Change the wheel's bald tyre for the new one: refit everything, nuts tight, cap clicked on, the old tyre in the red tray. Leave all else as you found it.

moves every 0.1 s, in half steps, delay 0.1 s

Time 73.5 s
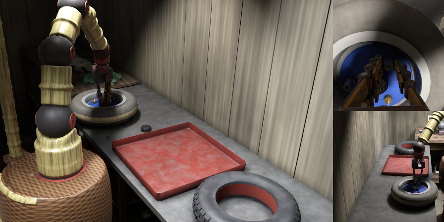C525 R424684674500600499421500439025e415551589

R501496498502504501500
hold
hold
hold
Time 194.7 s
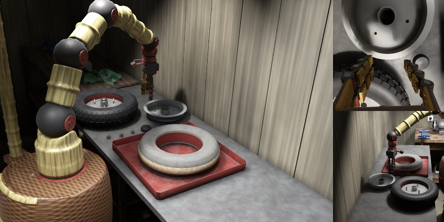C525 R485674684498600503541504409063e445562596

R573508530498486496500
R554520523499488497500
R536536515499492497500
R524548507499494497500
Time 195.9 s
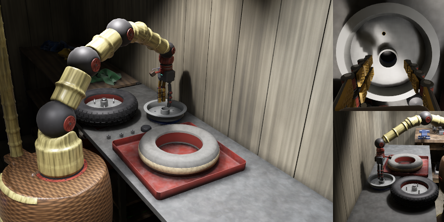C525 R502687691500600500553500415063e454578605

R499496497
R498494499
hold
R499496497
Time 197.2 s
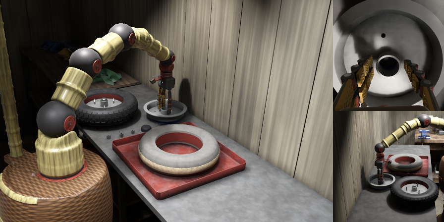C525 R502699692500600500553500415063e456583608

hold
hold
R499496497502500501460
R499496497500500500460
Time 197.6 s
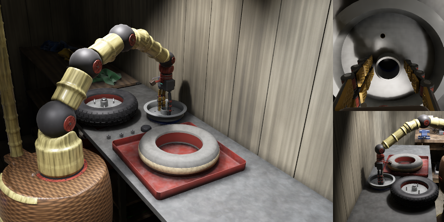C525 R502700691500600500553500415063e456583608

R499496497500500500460
hold
R499496497500500500460
R500496496500500500460
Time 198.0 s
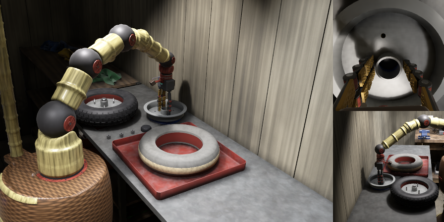C525 R502700691500600500553500415051e456583608

R499496497500500500460
R499496497500500500490
R499496497500500500490
R499496497500500500490
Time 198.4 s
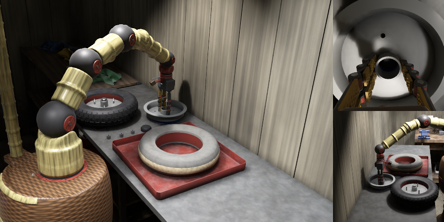C525 R502700691500600500553500415047e456584608

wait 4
R500484496
R500472496
R501452498
R501434498503500499500
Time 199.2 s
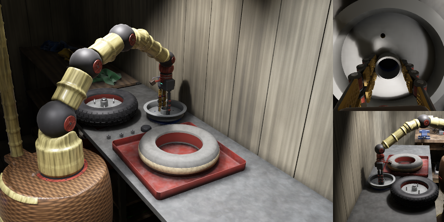C525 R502698691500600499553499415047e455581607

R500416496
R500410496
R497420498
R490434497
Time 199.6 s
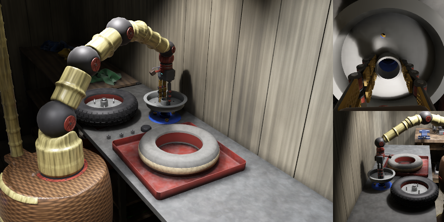C525 R502682691500600500553500415047e453574603

R480448498
R470456496
R458468493
R446478493
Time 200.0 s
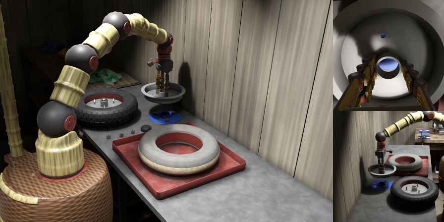C525 R497673691500600500553500415047e449568601

R429486494
R415490493
R403492490
R397490492
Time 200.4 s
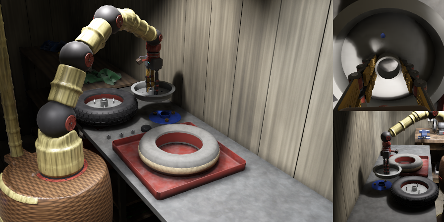C525 R481672690500600500553500415047e440562599

R397490492
R397492492499500502500
R399492493
R399490493
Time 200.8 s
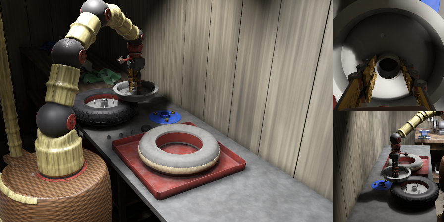C525 R458672690500600500552500415047e429557596

R399490490
R399490490
R405492491
R415492493
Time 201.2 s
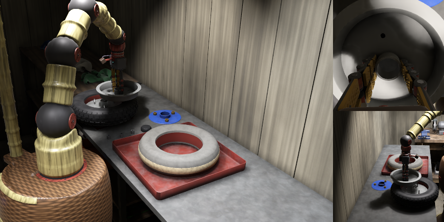C525 R436671688500600500552500415047e419554594

R434500493
R452506494
R473512495
R488514497
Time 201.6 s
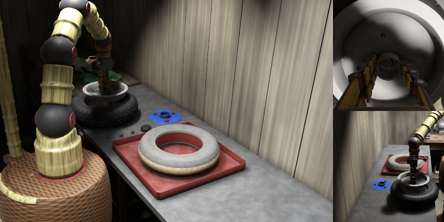C525 R422674688500600500553500415047e415554594

R498506496
hold
hold
hold
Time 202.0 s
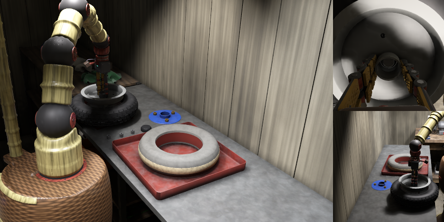C525 R422676688500600500553500415047e415554595

hold
hold
R501494498
R501498498
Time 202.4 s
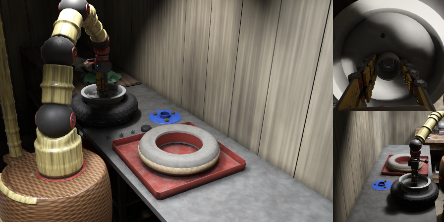C525 R422676688500600500553500415047e415555595

R502502497
R500502496
R499502497
R499502497
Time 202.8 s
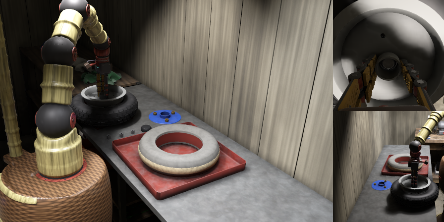C525 R422679688500600500553500415047e415555596

R500504496
R500504496
R500502496
R499502497
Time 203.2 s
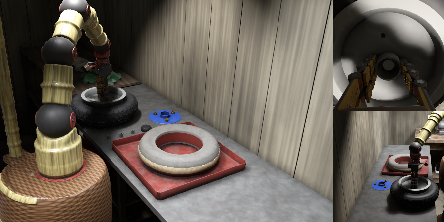C525 R422681688500600500553500415047e415556597

R499504497
R500506496
R502502497
R502500497
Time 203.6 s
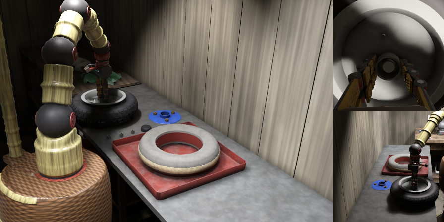C525 R422684688500600500553500415047e415557598

R502502497
R502504497
R501504498
R501504498
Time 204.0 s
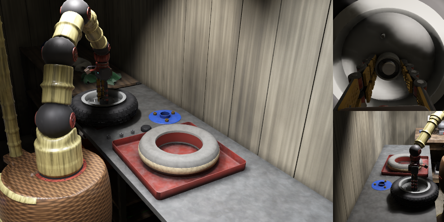C525 R422686688500600499553500415047e415559599

R501504498
R501504498
R501508498
R501508498
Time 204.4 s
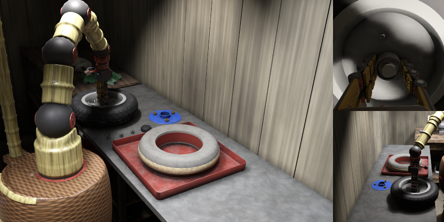C525 R422688688500600500553500415047e415560600

R501504498
hold
hold
R501498498
R502498497500500500514
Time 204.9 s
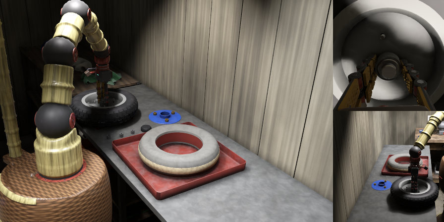C525 R422688688500600500553500415047e415560600

hold
hold
hold
hold
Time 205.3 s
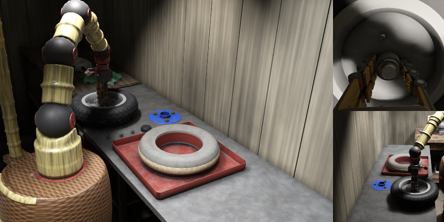C525 R422688688500600500553500415051e415560600

hold
R499496495
hold
hold
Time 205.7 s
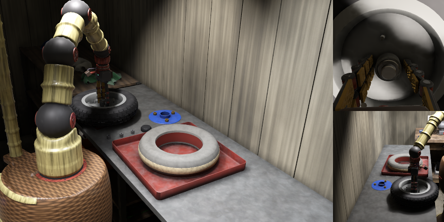C525 R422688688500600500553500415061e415560600

hold
R499480497
R499460497502500501507
R504442498
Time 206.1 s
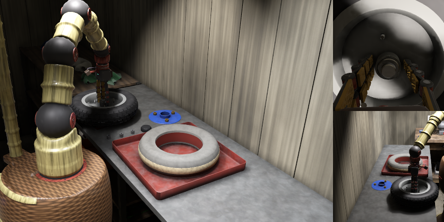C525 R422685688500600500553500415061e415558598

R510438495500500500500
R524446498
R540464499
R564480502
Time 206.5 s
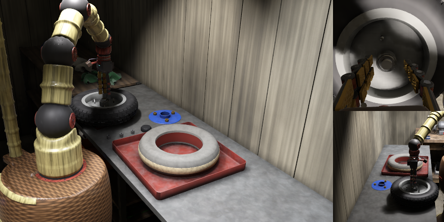C525 R427674688500600500553500415068e417554595

R583490501
R598496501
R600496500
R602496501
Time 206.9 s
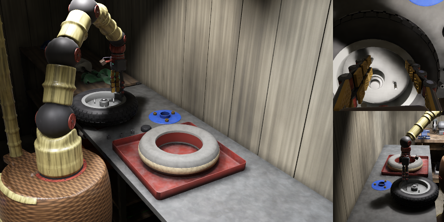C525 R447674689499600500553500415068e426556596

R602496501
R602496501
R602496501
R602498501
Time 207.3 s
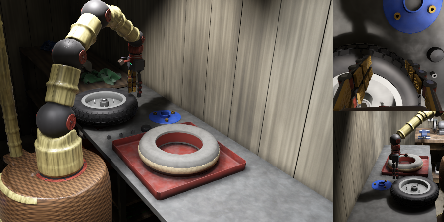C525 R469674690499600500553500415068e436561599

R602496501
R596496500
R587498499
R574506501
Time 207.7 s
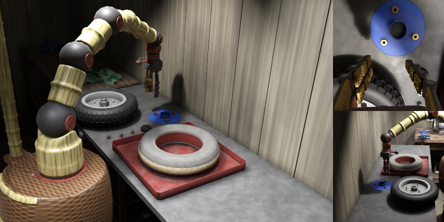C525 R490674690499600500553500415068e447567601

R561514500
R545528499
R533538499
R520552498
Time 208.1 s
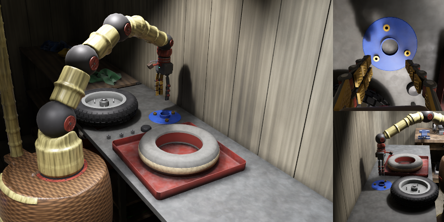C525 R501680691499600500553500415068e453574604

R511556497
R502550497
R499536497
R498518496
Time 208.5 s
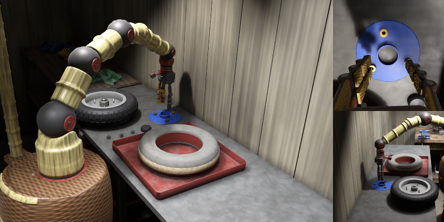C525 R502691691499600500553500415068e455579606

hold
hold
hold
R503514499
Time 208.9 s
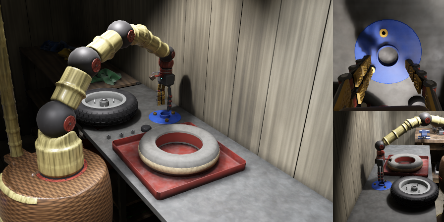C525 R502692691500600500553500415068e455579606

R503530502
R503544499
R501542498
R499536495
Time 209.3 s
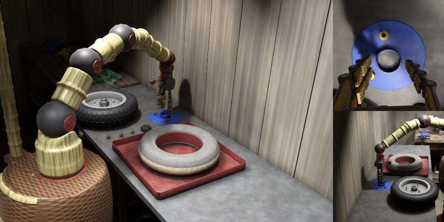C525 R502701692499600500553500415068e456585608

R499522497
R499512497
hold
hold
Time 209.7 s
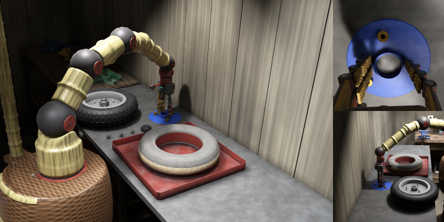C525 R502705692499600500553500415068e457586609

R500494496501500498460
R500496496500500500460
R499496497500500500460
hold
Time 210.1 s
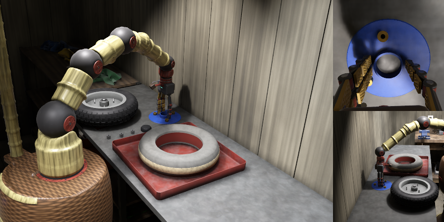C525 R502705692500600500553500415068e457586609

hold
hold
hold
hold
R500496496500500500460
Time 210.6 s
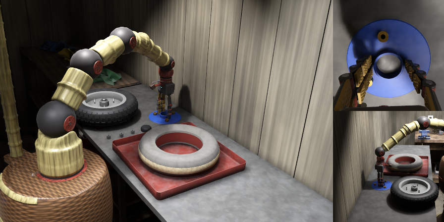C525 R502705692500600500553500415061e456586609

R500496496500500500460
R500496496500500500490
R500496496500500500490
R499496497500500500490
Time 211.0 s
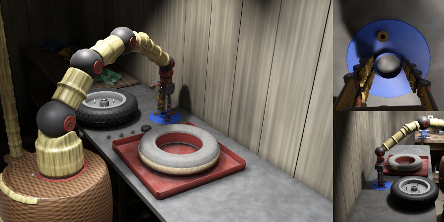C525 R502705692500600500553500415056e457586609

hold
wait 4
R500484496
R500470496
R499450497
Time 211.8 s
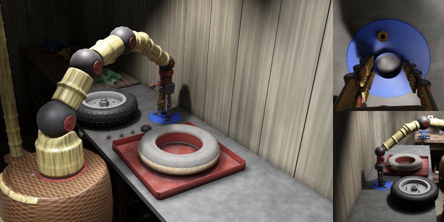C525 R502703692500600500553500415056e456585608

R499436497
R501418498
R500410496
R499414497
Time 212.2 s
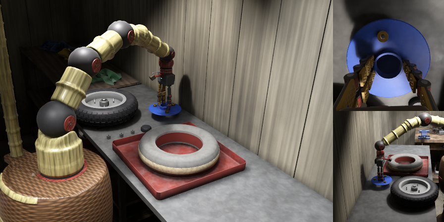C525 R502687692500600500553500415056e454577605

R495426497
R488438497
R477448495
R464464494
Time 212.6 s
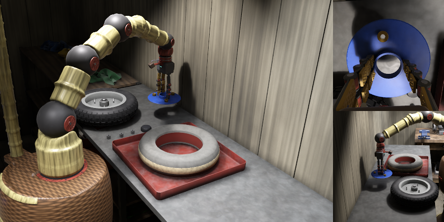C525 R499675692500600500553500415056e451571602

R450474493
R434486493
R420490493
R408494493
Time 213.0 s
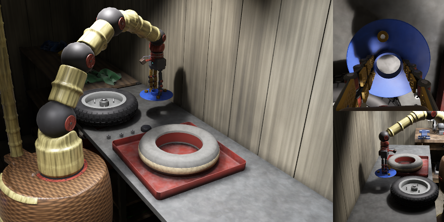C525 R486672691500600500553500415056e444565600

R400496491
R396494491
R393494491
R393494491
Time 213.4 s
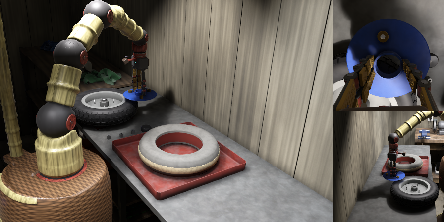C525 R463672690501600500552500415056e433559597

R395494492
R396494491
R396494491
R400494491
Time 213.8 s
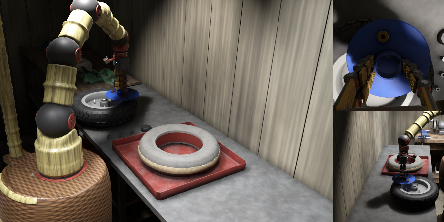C525 R440672689501600500552499415056e422555595

R408496493
R427502493
R448510494
R472514497
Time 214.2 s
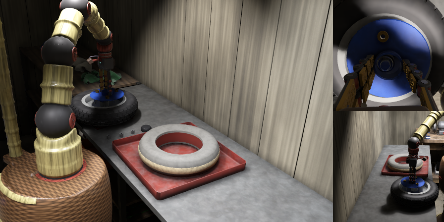C525 R424673688501600500553499415056e415554595

R488518497
hold
R500500496
hold
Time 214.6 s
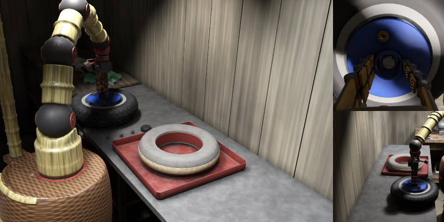C525 R422676688500600500553500415056e415555595

hold
R499494497
hold
R499496497
R499498497
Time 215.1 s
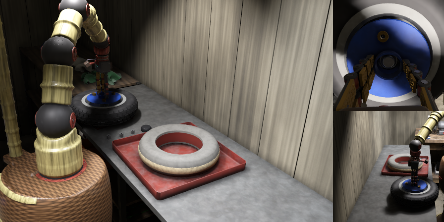C525 R422676688500600500553500415056e415555596

R499502497
R501506498
R501506498
R499506497
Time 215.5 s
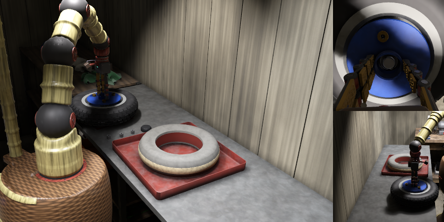C525 R422679688500600500553500415056e415556596

R500506496502502501500
R500506496
R500506496500500500500
R499506497
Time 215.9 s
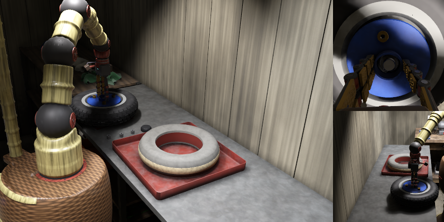C525 R422681688500600500552500415056e415557597

R501506498
R501504498
R499504497
R499506497
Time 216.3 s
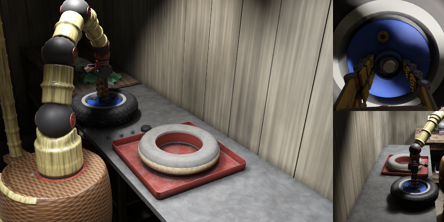C525 R422683688500600500552500415056e415558598

R499506497
R499506497
R501506498
R501506498
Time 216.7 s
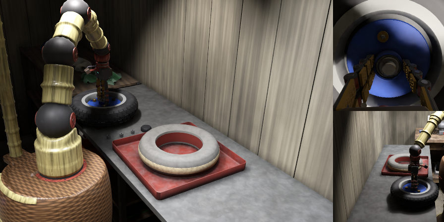C525 R422686688500600500552500415056e415559599

R499506497
R499506497
R499504497
hold
